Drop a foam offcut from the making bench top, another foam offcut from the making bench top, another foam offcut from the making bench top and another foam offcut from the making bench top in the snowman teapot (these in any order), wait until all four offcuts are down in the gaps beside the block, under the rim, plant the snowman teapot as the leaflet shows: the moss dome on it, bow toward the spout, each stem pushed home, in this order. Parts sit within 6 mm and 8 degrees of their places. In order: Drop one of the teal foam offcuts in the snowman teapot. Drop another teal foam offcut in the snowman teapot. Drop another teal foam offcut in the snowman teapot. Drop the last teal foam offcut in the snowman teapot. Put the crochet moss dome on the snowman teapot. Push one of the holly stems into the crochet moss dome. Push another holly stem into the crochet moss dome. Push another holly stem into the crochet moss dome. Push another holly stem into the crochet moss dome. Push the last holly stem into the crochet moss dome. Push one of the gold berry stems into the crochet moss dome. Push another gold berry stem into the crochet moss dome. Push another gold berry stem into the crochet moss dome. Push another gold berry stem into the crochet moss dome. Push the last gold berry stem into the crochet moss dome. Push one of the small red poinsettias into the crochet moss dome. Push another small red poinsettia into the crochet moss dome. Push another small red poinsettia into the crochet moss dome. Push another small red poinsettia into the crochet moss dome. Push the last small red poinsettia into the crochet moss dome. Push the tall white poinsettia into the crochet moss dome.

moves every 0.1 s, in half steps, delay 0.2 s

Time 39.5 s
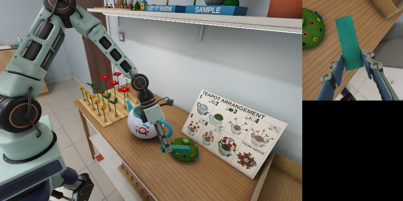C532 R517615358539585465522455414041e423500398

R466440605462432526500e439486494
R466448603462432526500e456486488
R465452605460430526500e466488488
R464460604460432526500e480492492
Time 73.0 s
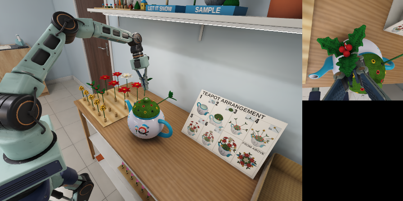C532 R496602456526594476591468472002e413518417

hold
hold
R506504500502500499500
R510508499
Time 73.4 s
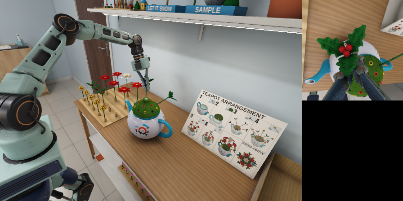C532 R498603455528593475590466472002e413520418

R509508497502498499500
R506504498502498499500e496502501
R502504495502500499500
R501508489
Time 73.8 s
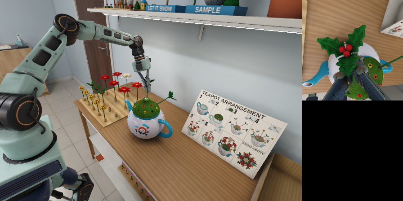C532 R500604455528593476590466472002e413520417

R501506489
hold
R499502496
hold
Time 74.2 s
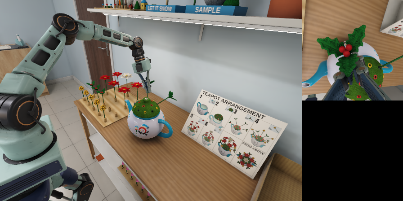C532 R500605453528593477590466472002e412519417

R501502496
R500504494
R501508489
R499510484
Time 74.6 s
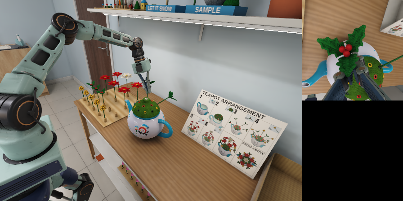C532 R500606453529593477590466472002e412519417

R498512482
R499512479
R499510484
R499506490
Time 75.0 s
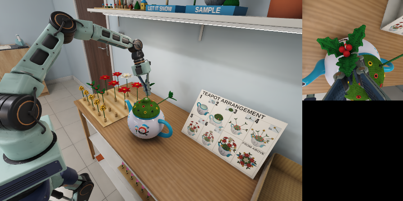C532 R499608449529593477590466472002e411518417

hold
hold
R500500500
hold
R500500500500500500511
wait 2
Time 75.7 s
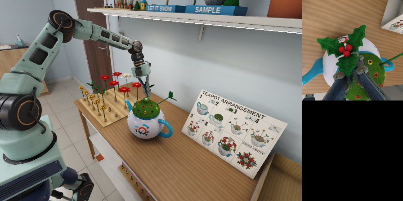C532 R499610447528593477590466472002e410517416

hold
R500498500
R498492501
R495482504
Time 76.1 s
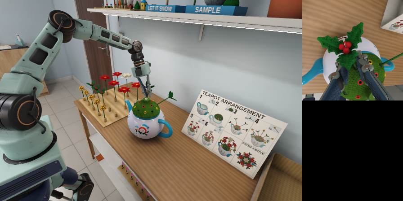C532 R499609447528593477590466472017e411517416

R488466508
R482452510501498502500
R474450511505492509500
R465456510512484515500
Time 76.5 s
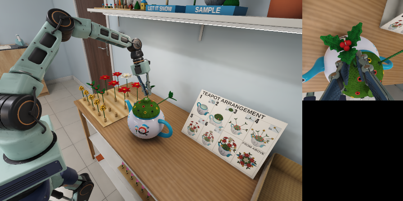C532 R498605448528593477590466472017e409515415

R448476508519474525500e500440451
R424498507529464534500e507432436
R406522509534458537500
R390538513538454538500
